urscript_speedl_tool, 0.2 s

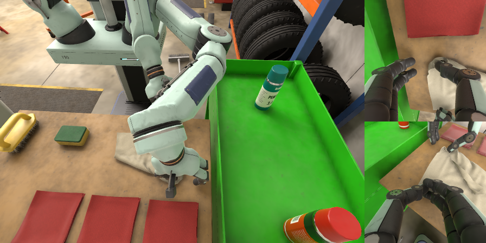R -36 517 379, 33 70 -63, -89 0 -46, 0, tips 0 -3 173, 15 4 177, -15 3 176. L -2 517 183, 16 99 6, -99 16 4, 45, tips 0 35 177, 15 -33 178, -15 -33 178. Camera 1345, -2 80 60, 100 2 0

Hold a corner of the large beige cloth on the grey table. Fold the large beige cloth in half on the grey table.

speedl(in_tool([0.000, 0.000, 0.000, 0.00, 0.00, 0.00]), a=5) # right
rq_move(255) # right
set_thumb([0.000, 0.000, 0.000]) # right
set_index([0.000, 0.000, 0.000]) # right
set_middle([0.000, 0.000, 0.000]) # right
speedl(in_tool([0.000, 0.000, 0.000, 0.00, 0.00, 0.00]), a=5) # left
rq_move(177) # left
set_thumb([0.000, 0.000, 0.000]) # left
set_index([0.000, 0.000, 0.000]) # left
set_middle([0.000, 0.000, 0.000]) # left
